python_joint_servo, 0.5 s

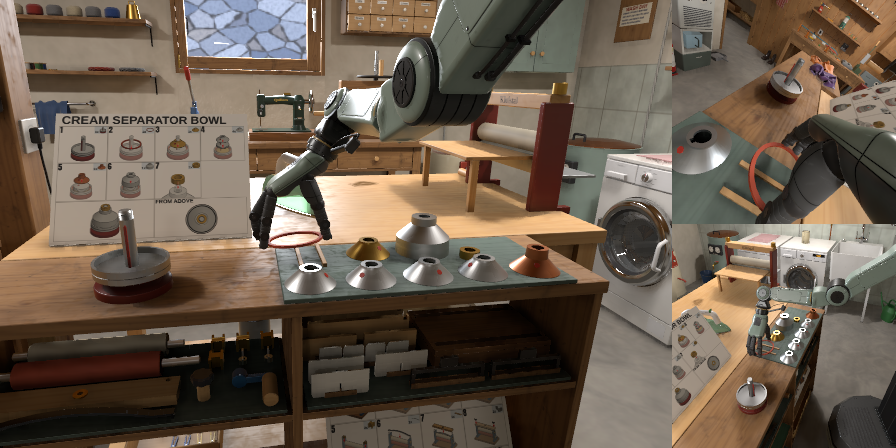R joints 17 43 44 33 -86 -82, 713 -84 912, -8 -4 -100, 43 90 -8, 105, tips 21 -6 149, 31 119 151, 3 117 150, -16 126 145. Torso joints 755. Camera -19 345 1199, 77 -56 -30, -58 -81 2
arm.servo_j([0.304, 0.755, 0.775, 0.573, -1.503, -1.435])
arm.gripper.move(0.105)
arm.move_thumb(0.021, -0.006, 0.149)
arm.move_index(0.031, 0.119, 0.151)
arm.move_middle(0.003, 0.117, 0.150)
arm.move_ring(-0.016, 0.126, 0.145)
torso.move(0.755)

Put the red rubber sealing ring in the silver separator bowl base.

arm.servo_j([0.257, 0.661, 1.181, 0.571, -1.638, -1.087])
arm.gripper.move(0.090)
arm.move_thumb(0.020, 0.001, 0.151)
arm.move_index(0.030, 0.116, 0.152)
arm.move_middle(0.003, 0.113, 0.150)
